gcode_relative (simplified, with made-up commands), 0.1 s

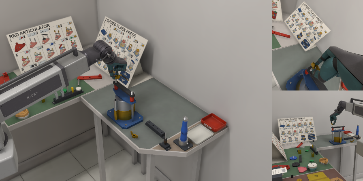R 711 127 1062, 0 1 -100, 91 41 0, 0, tips 15 33 122, 16 62 122, 7 32 73, -8 29 65, -17 31 58. Base. Camera -47 -1183 2029, 46 68 -57, 83 -56 -1

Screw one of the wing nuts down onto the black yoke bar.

G91 G1 X-0.4 Y0.5 Z-2.0 A-0.1 B-0.6 C-0.4 S0.0
